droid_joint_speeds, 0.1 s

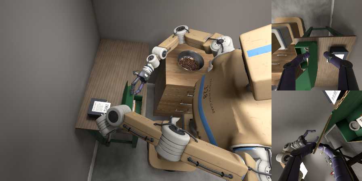R joints 52 54 -73 109 -10 5 -93, 458 -98 1107, 44 87 -23, -47 1 -88, 0, tips 0 -8 146, 0 7 145. L joints 102 -10 -138 28 -59 58 -37, 536 108 1077, 0 -21 -98, 100 0 0, 38, tips 0 28 146, 0 -27 147. Torso joints 617. Base. Camera 430 305 1856, 2 -49 -87, -100 -9 3

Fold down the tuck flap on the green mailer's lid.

[-0.34, -0.07, -0.09, -0.14, 0.54, 0.22, -0.88, 1.00, 0.000, 0.000, 0.000, 0.000, 0.000, 0.000, 0.00, 0.00, -0.01, 0.00, 0.01, 0.01, 0.00, 0.69, 0.000, 0.000, 0.000, 0.000, 0.000, 0.000, 0.000, 0.000, 0.000, 0.00]
